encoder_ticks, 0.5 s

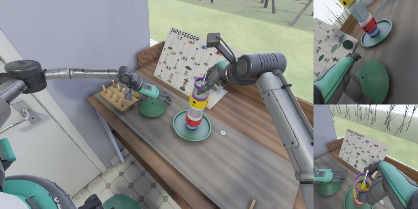R joints 89 31 -72 80 84 -61 43, 589 -7 1204, -13 45 -89, 97 26 -1, 51, tips 16 10 124, 23 76 125, 6 76 125, -10 43 56, -22 42 51. L joints 72 57 -85 92 84 -42 -13, 543 204 973, 5 2 -100, -71 71 -2, 96, tips 15 36 106, 21 -129 107, 4 -131 108, -13 -130 104, -31 -125 83. Torso joints 364. Base. Camera 200 -159 1538, 48 47 -74, 69 -73 -1
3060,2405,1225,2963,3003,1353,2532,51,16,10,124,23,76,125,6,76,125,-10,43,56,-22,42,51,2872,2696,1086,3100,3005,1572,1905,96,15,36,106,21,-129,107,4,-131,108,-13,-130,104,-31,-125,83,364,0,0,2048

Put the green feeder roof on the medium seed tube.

3056,2405,1228,2958,3011,1354,2527,37,16,16,124,23,72,125,6,73,125,-10,43,56,-21,41,51,2859,2689,1085,3088,3005,1584,1895,96,15,28,113,21,-121,114,4,-122,115,-13,-122,111,-28,-118,91,364,0,0,2048
